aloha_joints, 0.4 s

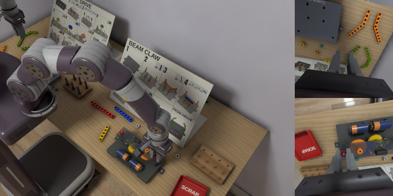R joints 68 37 28 78 -1 37 -69, 224 -602 92, -1 0 -100, -4 100 0, 17. L joints 26 -1 36 121 0 23 -26, 289 299 157, 0 0 -100, -1 100 0, 23. Torso joints 646. Base. Camera -175 -881 1029, 49 40 -78, 64 -77 0
[0.453, -0.010, 0.636, 2.119, 0.008, 0.399, -0.455, 0.25, 1.186, 0.638, 0.496, 1.367, -0.017, 0.638, -1.212, 0.18, 0.646, 0.000, 0.000, 0.000]

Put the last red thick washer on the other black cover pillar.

[0.455, -0.008, 0.636, 2.118, 0.010, 0.399, -0.458, 0.25, 1.190, 0.630, 0.500, 1.376, -0.010, 0.633, -1.252, 0.00, 0.646, 0.000, 0.000, 0.000]
